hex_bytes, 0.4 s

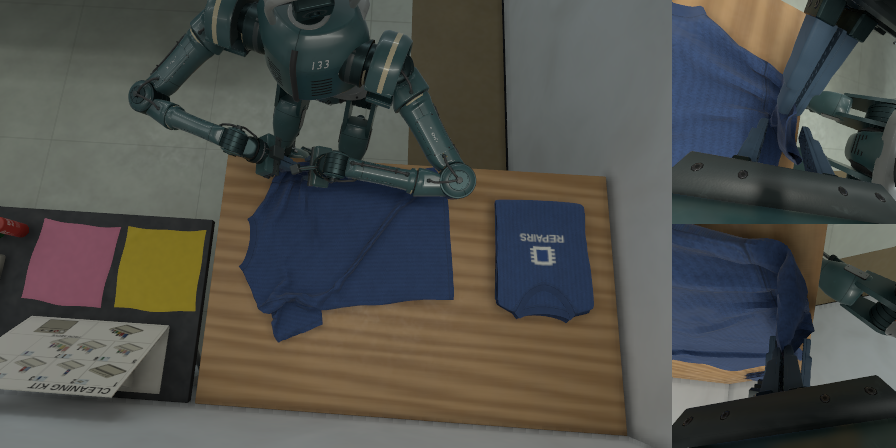R -133 1116 422, 67 74 -5, 4 3 100, 3. L -96 1147 428, -42 87 28, 12 -25 96, 44. Base. Camera 2018, -1 98 22, 100 1 0

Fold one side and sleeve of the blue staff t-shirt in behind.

800800800800800800FF0800800800800800800FFE800800800
